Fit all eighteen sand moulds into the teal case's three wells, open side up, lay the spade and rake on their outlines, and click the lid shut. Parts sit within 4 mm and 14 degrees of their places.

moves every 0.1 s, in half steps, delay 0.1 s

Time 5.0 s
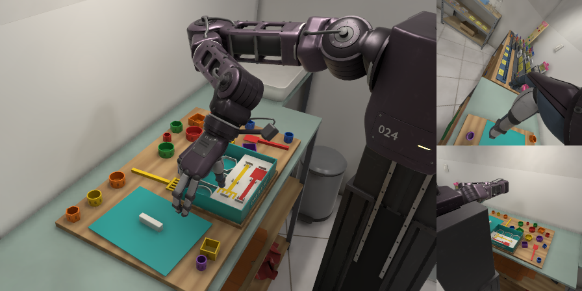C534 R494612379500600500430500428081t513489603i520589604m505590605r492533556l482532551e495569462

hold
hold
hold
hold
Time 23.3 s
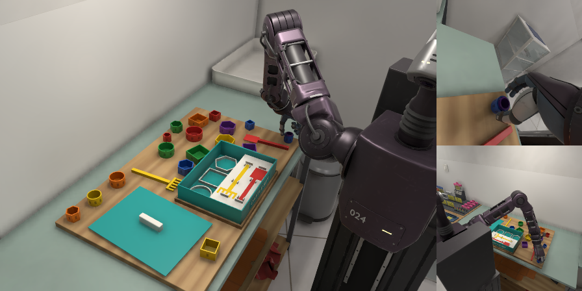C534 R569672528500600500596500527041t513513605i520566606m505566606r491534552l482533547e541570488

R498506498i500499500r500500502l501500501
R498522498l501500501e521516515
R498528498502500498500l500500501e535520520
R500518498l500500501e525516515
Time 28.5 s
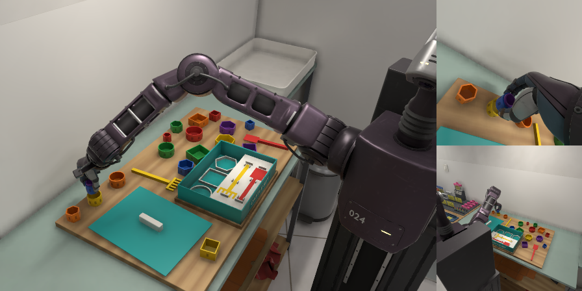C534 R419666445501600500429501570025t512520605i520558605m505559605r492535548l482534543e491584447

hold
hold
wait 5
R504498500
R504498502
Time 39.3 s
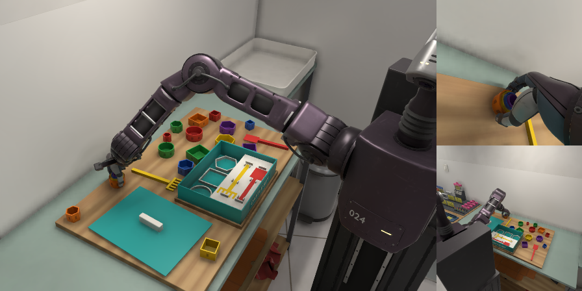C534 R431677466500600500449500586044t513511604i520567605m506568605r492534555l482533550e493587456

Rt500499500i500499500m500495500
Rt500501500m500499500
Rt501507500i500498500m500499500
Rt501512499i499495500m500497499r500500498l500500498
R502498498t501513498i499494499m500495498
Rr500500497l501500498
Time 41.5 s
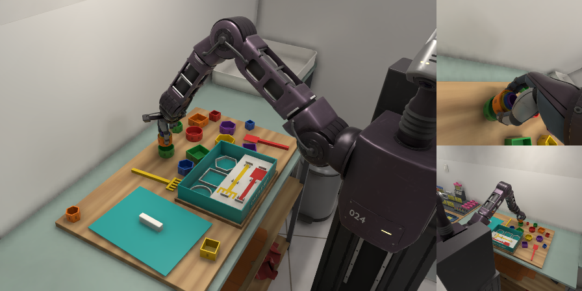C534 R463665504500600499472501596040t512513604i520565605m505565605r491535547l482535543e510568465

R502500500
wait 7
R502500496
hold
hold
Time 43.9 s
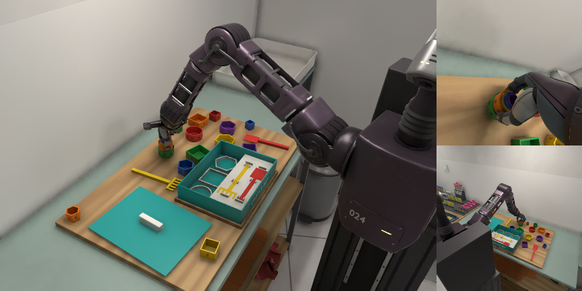C534 R463672504500600500472500596040t512513604i520565605m505565605r491535547l482535543e507573466

R502500498
hold
hold
Rt501509499i499495499m501496499r500501500
Rt500503500i500498500m500499500r500501500
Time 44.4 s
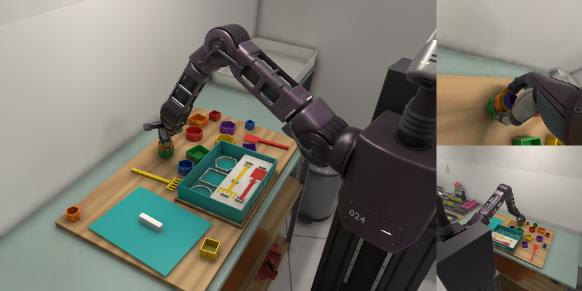C534 R463672504500600500472500596040t512513604i520565605m505565605r491535547l482535543e506573466

Rt500499500i500501500m500501500r500499500
Rt500497500i500503500m499504500r500499500
Rt500495500i500506500m500506500
Rt500490500i500510500m500511500r500500502l500499501
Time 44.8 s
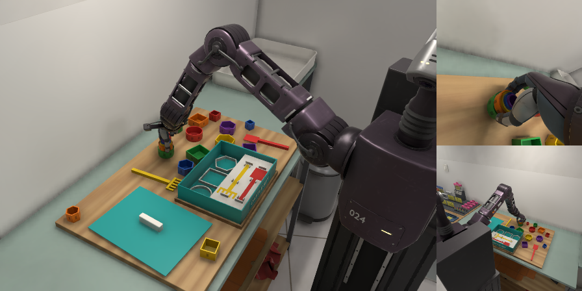C534 R463672504500600500472500596045t512510604i520568605m505568605r491535547l482535543e506573466

Rt500493500i500508500m500507500r500499505l500498504
Rm500504500r500499504l500499503
R502504498i500501500r500499506l501499505
R502518500
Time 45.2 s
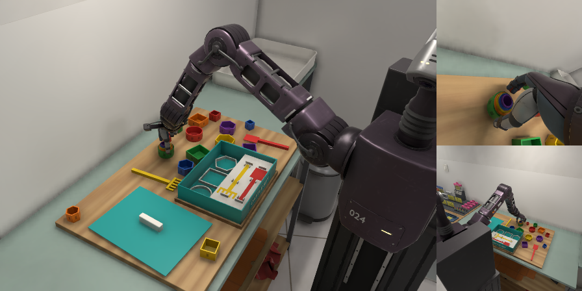C534 R463672504500600500472500596061t512503604i520576605m505576605r491534551l481533546e506573466

R504528500500500498500r500501503l501500503
R504522498r500500501
R502508498l500500501
hold
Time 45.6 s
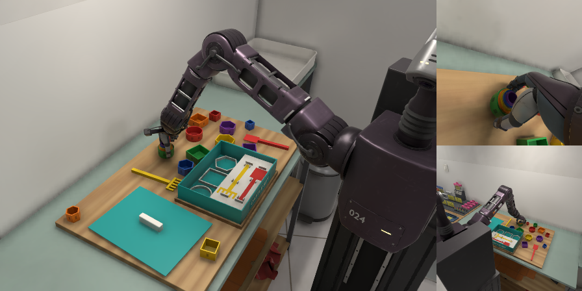C534 R463676504501600500472500596061t512502604i520576605m505576605r492534555l482533549e505576467

hold
Rt501505500i500495500m501495500
hold
Rt500505500i500496500m500495500
Rt500505500i500495500m500495500
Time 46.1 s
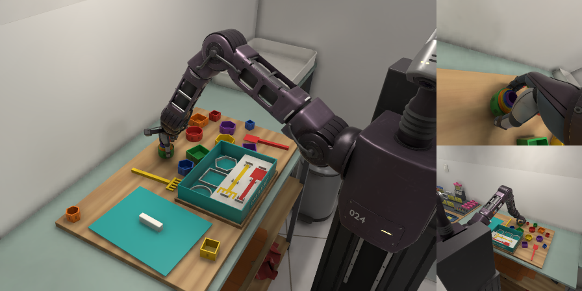C534 R463677504500600500472500596054t513506604i520573605m506573605r492534555l482533550e505577467

Rt500505500i500495500m500495500
Rt500500501i500495500m500499500
Rt500504500i499499500m500499500
Rt500510499i499498500m500497499r500501498l500500499
Rt501514499i499496500m500495499r500500497l501500498
Ri499495500m500494499
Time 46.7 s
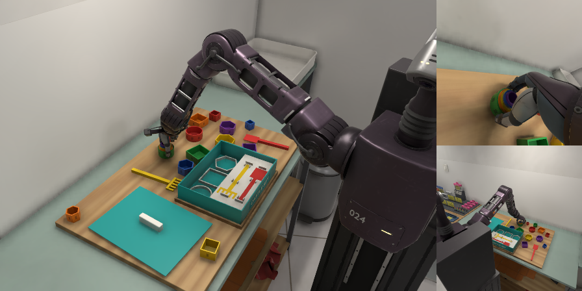C534 R463676504500600500472500596048t512509605i520570606m505570605r492534554l482533549e505576467

R502494500t501512499i499493500m500493499r500500498l501501498
R504478502r500500498l501500498
R510460508500500502500i500493499r500500498l500500498
R523444521
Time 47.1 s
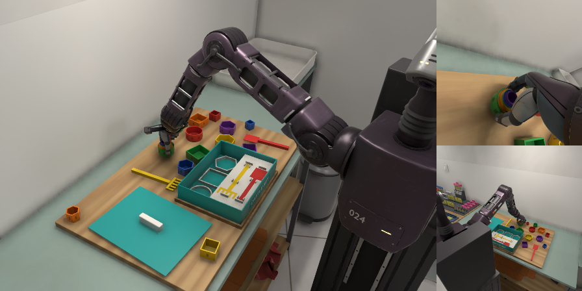C534 R464674504500600500472500596047t513510605i520569606m505569605r492534551l483533547e506575466

R534442534r500500498l500500498
R544460550
R555482561
R559496567r500501498l500501499
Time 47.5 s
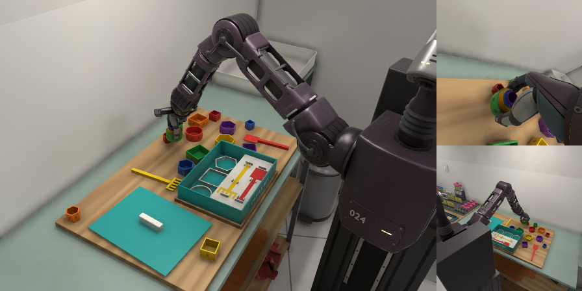C534 R471664513499600500472500596047t513510605i521569605m505569605r492534549l482533545e511567466

R561498567502502500500
R553500558
R542504542
R525506525
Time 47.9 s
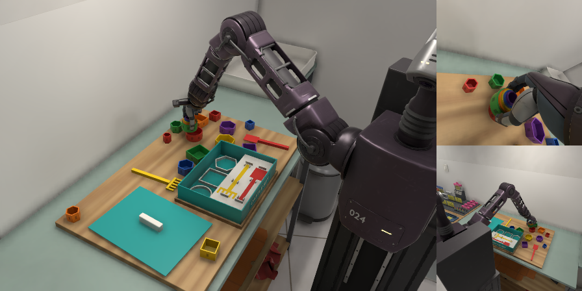C534 R483664526499600500473500596047t513510605i521569605m505569605r492534548l482534544e515567471

R515504513
R506502504
hold
hold
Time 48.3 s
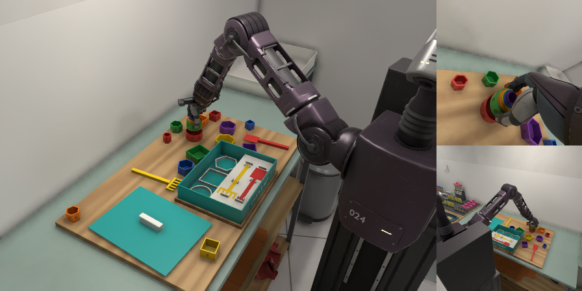C534 R485666529500600500473500596047t513510605i521569605m505569605r492534548l482534544e518569474

hold
hold
R502498498
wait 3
R500502498
R502506498
R502510496
R502510496
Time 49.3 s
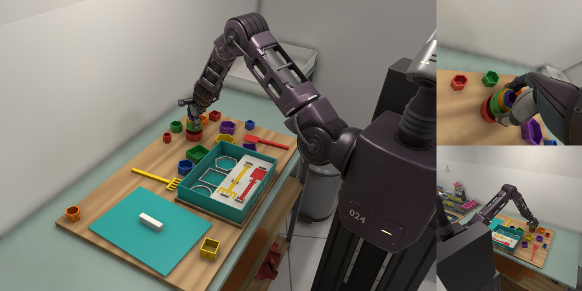C534 R485666529500600500473500596047t513510605i521569605m505569605r492534548l482534544e518569474

R502510496
R502510498
R502512498500500498500
R502512498
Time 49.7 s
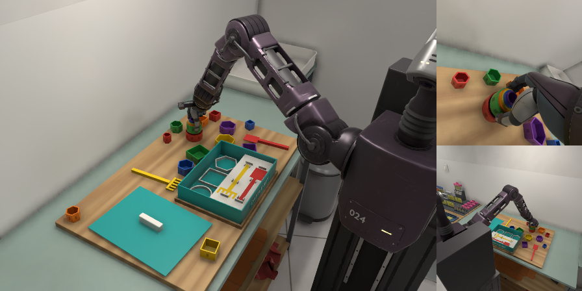C534 R485669529500600500473500596047t513510605i521569605m505569605r492534548l482534544e519571476

R500510496500500500500
R502510496
R502510496
hold
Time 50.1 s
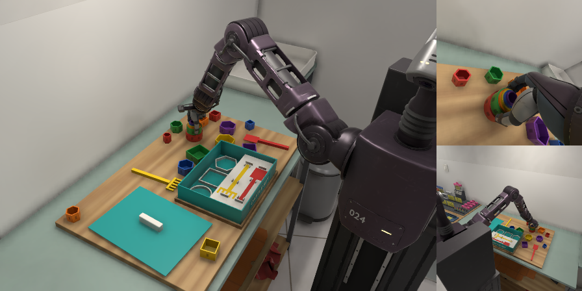C534 R485671529500600500473500596047t513510605i521569605m505569605r492534548l482534544e518573477

hold
Ri499494500r500501500l500501499
R500500498t500506500i499497500m500497500
Rt500499500i500501500m500501500r500499500l500500501
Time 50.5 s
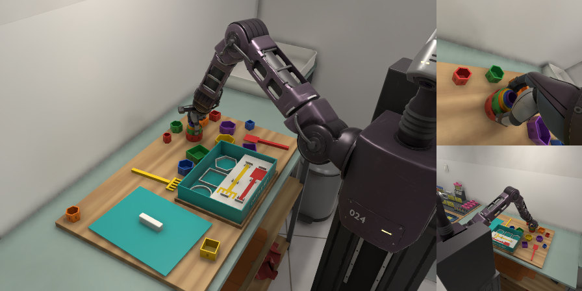C534 R486672529500600500473500596047t513510605i521569605m505569605r492535548l482534543e518573478

Rt500498500i500502500m500502500r500499500l500499501
Rt500496500i500504500m500505500
Rt500490500i500510500m500511500r500500502l500500501
Rt500491500i500508500r500500503l500500501
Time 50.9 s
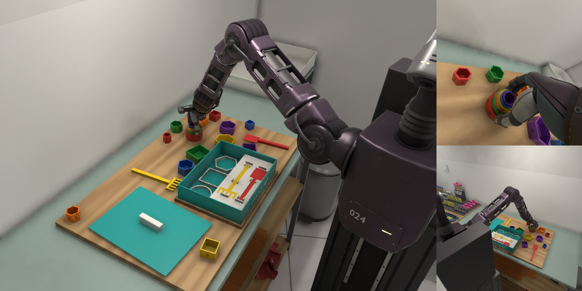C534 R485672529500600500473500596052t513507605i520572605m505572605r492534548l482534544e518573478

Rt500495500m500505500r500499503l501499504
Rr500500505
R502508496l500500503
R500526496l500500502
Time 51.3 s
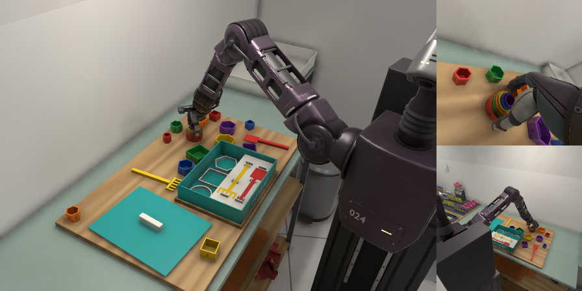C534 R485672529500600500473500596068t512499605i521579605m505580605r492533552l482533547e518573478

R500528498r500500502
Rl500500501
hold
R502498496
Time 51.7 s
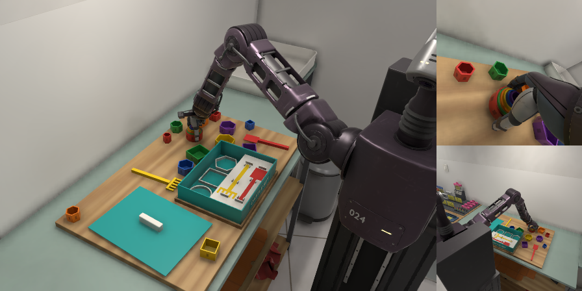C534 R485677529500600500473500596068t512499605i520579605m505580605r492534555l482533549e518577480

hold
Rt500503500i499496500m500495500
hold
Ri500496500m500495500
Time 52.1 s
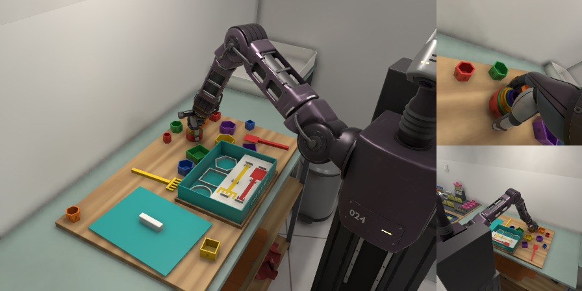C534 R485677529500600500473500596064t513500605i520577605m505578605r492534556l482533550e518577480

Rt500502500i500496500m500495500
Rt500502500i500496500m500495500
Rt500502500i500496500m500501500
Rt500502500i500496500m500502500
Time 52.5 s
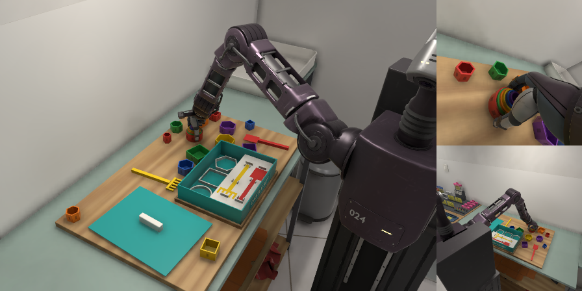C534 R485677529500600500473500596057t513503605i520572605m505574605r492534556l482533550e518577480

Rt500498500i500500499m500499500
Rt500503500i500498500m500496500r500500499
Rt500509500i500496500m500493499r500500498l501500498
R502494498t500512500i499494500m500494499r500500497
R502474496
R501454488t501511500i499493500m500493499r500500498l500500498
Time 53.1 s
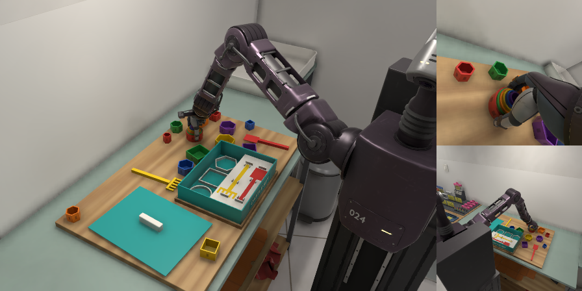C534 R485676529500600500473500596054t512504605i520571605m505572605r492534553l482533548e519577480

R504440464500502500500r500500498
R507438436500504500500i500494500r500500498l500500498
R510450413500506500500t500512500r500500498l500501498
R511464399500506500500
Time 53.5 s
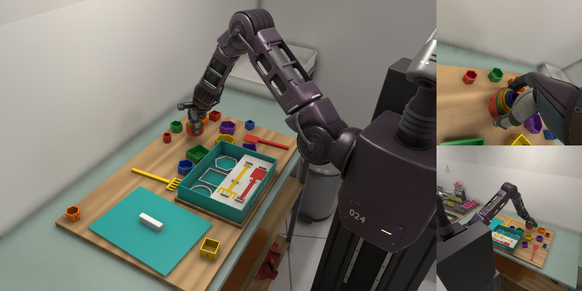C534 R486664520500600500475500597054t513504605i520570605m505571605r492534551l482533546e520566474

R513472393498506500500r500500498l500501498
R513476391498508500500
R513480389500508500500
R511486389500508498500r499501499l500501499
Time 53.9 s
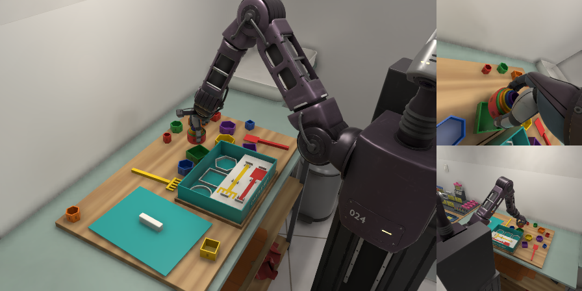C534 R488658499499600500480500598054t513504605i520570605m505571605r492534549l482534544e524556467

R511492389498506498500
R511498387498506500500
R513500387500508500500e486512503
R513502389500508500500r500501499e485528525
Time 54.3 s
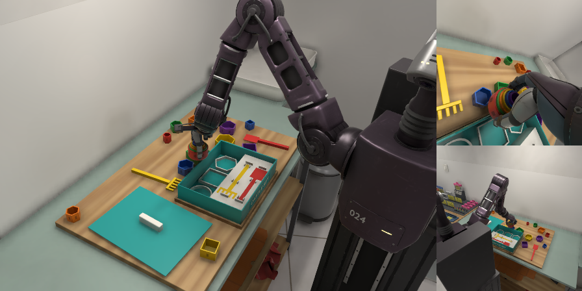C534 R490657476500600500485500599054t513504605i520570605m505571605r491534548l482535543e523553461

R511502397498506500500e475532517
R510506413498506500500e464526496
R505522440e455526482
R502536466e455532486
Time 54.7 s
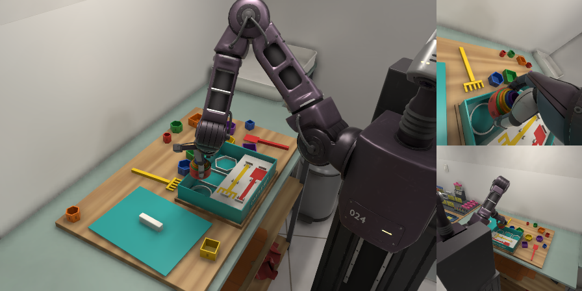C534 R492658457500600501489499599054t513504605i520570605m505571605r491535547l482535543e518558462

R501534488
R502524496
R502512498
hold
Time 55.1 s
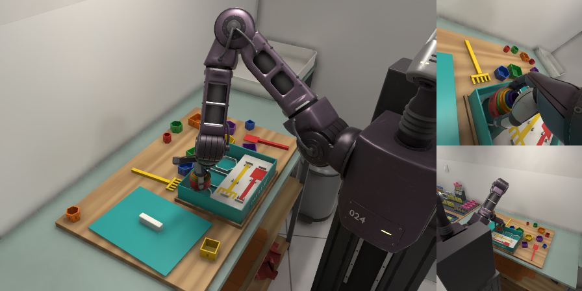C534 R492664454500600500489500599054t513504605i520570605m505571605r491535547l482535543e510563461

hold
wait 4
R502500500
R500504500
R500508498
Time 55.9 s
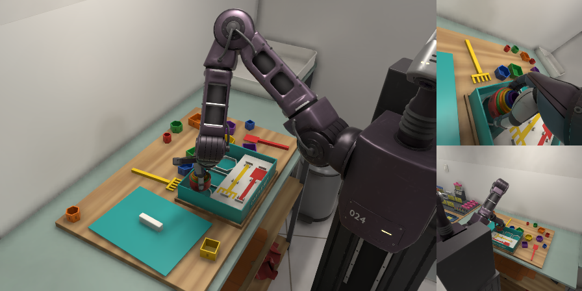C534 R492665454500600500489500599054t513504605i520570605m505571605r491535547l482535543e510564461

R500510498
R502512498
R502512500
R502510500
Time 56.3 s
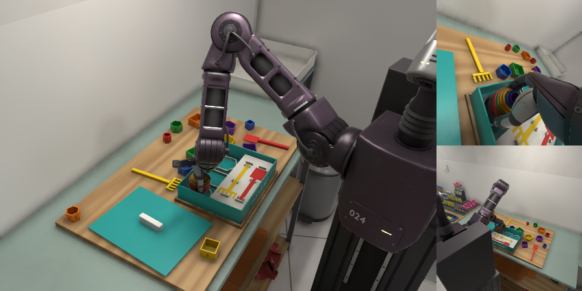C534 R492667454500600500489500599054t513504605i520570605m505571605r491535547l482535543e508566462

R502510500
R502510498
R500510498
R500510498
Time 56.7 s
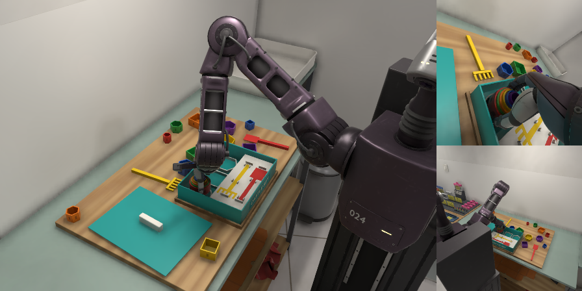C534 R492669455500600500489500599054t513504605i520570605m505571605r491535547l482535543e507569462

R500510500
R502510500
R502512500
R502512498
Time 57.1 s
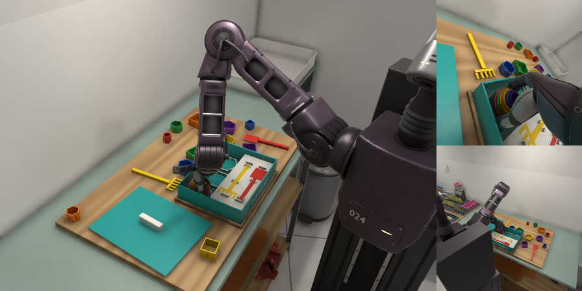C534 R492672455500600500489500599054t513504605i520570605m505571605r491535547l482535543e506571463

R500510498
R500510498
R500510496
R500510496
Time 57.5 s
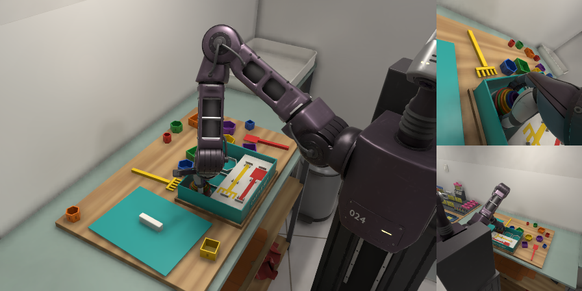C534 R492674455500600500489500599054t512504605i520570605m505571605r491535547l482535543e504574463

hold
R500498498
hold
hold
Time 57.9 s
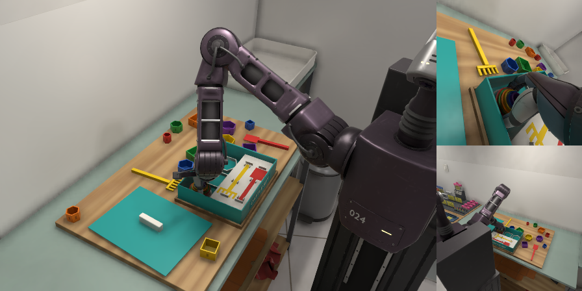C534 R492676455500600500489500599054t512504605i520570605m505571605r491535547l482535543e504575464

hold
hold
Rt502512500m500494500r500501500
Rt502508500i499496500m500496500
Rt500502500i500499500m500499500r500500499
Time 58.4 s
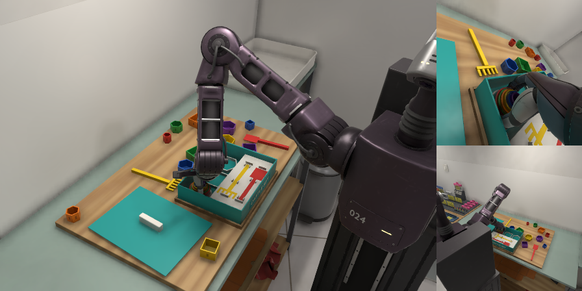C534 R492675455500600500489500599054t512504605i520570605m505571605r492536547l482535543e504575463

Rt500499500i500501500m500501500r500499500
Rt500497500i500503500m500503500
hold
hold
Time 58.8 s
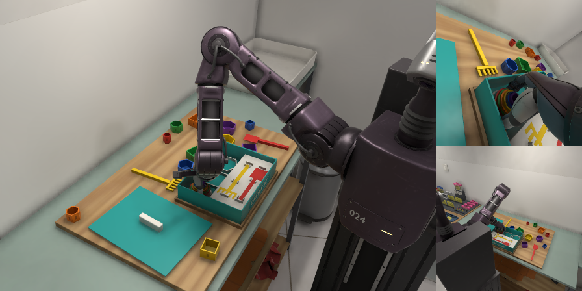C534 R492675455500600500489500599060t512501605i520573605m505574605r492535547l482535543e504575463

R502494498t500501500i500504500m500504500r500499503l500499501
R502470498i500504500l500498504
R502446498t500501500r500499506l500499503
R502426498l501498503
R502424498l501499504
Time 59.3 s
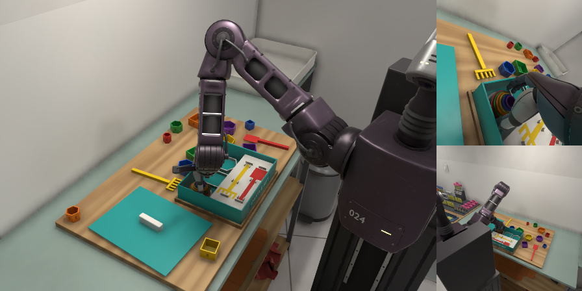C534 R492670454500600500489500599063t512502605i520577606m505577605r492534551l482534546e507569462

R502442498r500500502
R500466500
R500486500r500500501
R500496498
